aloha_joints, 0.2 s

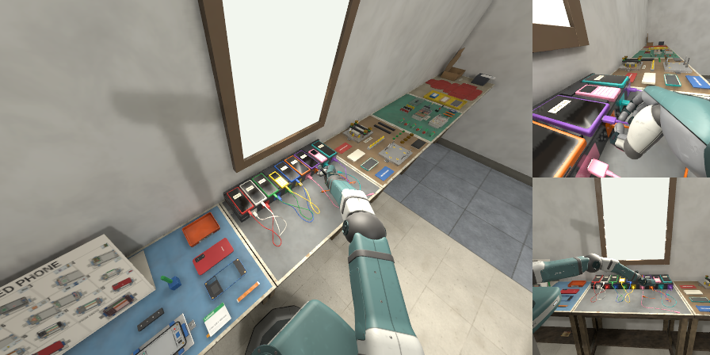R joints -42 82 44 -3 58, 660 590 56, 2 70 -71, 100 -1 2, 0, tips 18 36 106, 19 56 108, 6 44 74. Torso joints 698. Base. Head 52 50. Camera -12 234 825, 40 51 -77, 79 -62 0
[-0.734, 1.433, 0.773, -0.050, 1.007, 0.00, 0.018, 0.036, 0.106, 0.019, 0.056, 0.108, 0.006, 0.044, 0.074, 0.698, 0.000, 0.000, 0.000, 0.908, 0.873]

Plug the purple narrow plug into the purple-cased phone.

[-0.734, 1.432, 0.775, -0.051, 1.007, 0.01, 0.018, 0.040, 0.103, 0.020, 0.050, 0.105, 0.006, 0.044, 0.071, 0.698, 0.000, 0.000, 0.000, 0.908, 0.873]
